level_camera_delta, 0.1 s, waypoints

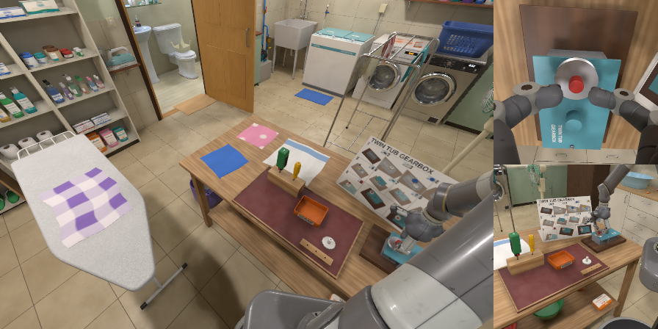R 592 763 333, 0 100 0, 65 0 76, 27, tips 0 -26 158, 30 124 157, 0 24 160, -30 124 157. Base. Camera 1680, 0 72 70, 100 0 0

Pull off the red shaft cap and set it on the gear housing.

R500518500501499500496t500504500i500500500m500496500r500500500 B501500500
